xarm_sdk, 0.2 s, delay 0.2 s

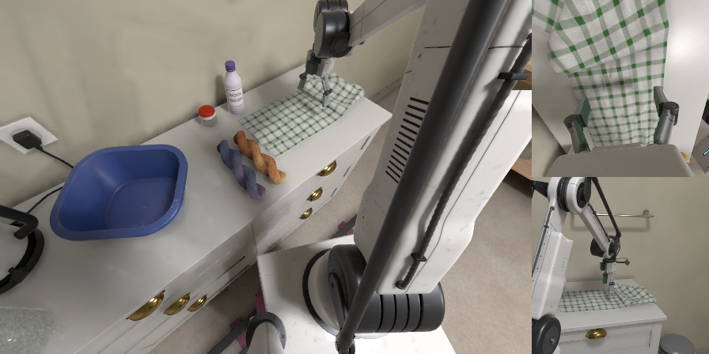R 651 -122 890, 0 -1 -100, -89 -45 0, 110. Camera 46 186 1386, 51 -11 -86, -21 -98 0
arm.set_servo_cartesian([651.3, -122.3, 889.9, 179.8, -0.5, -63.3])
arm.set_gripper_position(742)

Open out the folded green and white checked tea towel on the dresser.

arm.set_servo_cartesian([601.5, -2.4, 870.4, 180.2, -0.1, -63.3])
arm.set_gripper_position(830)
